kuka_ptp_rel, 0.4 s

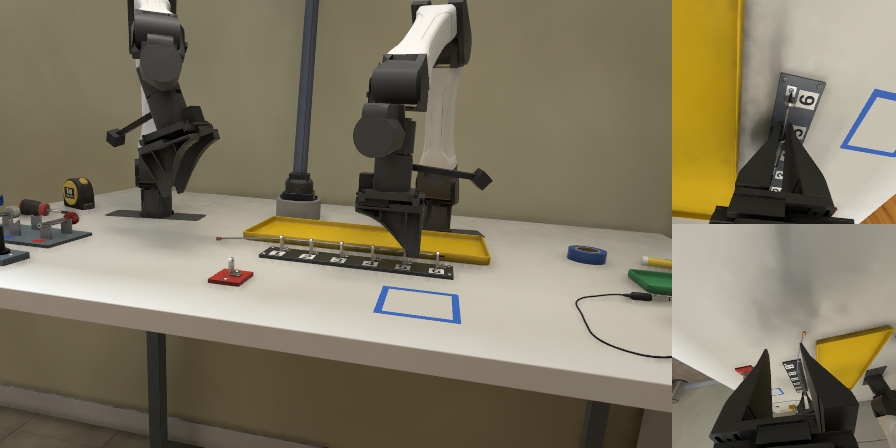R joints 24 -13 122 59 73 -51, 270 -188 92, 6 34 -94, -97 22 1, 40. L joints 24 11 113 56 90 -76, 348 217 30, -1 0 -100, 98 -18 -1, 11. Camera 1058 106 210, -98 -2 -20, -3 100 5

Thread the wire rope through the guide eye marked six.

L: PTP_REL {A1 0.03, A2 -0.02, A3 -0.11, A4 0.32, A5 0.31, A6 0.12}
L: GRIP(1.6)
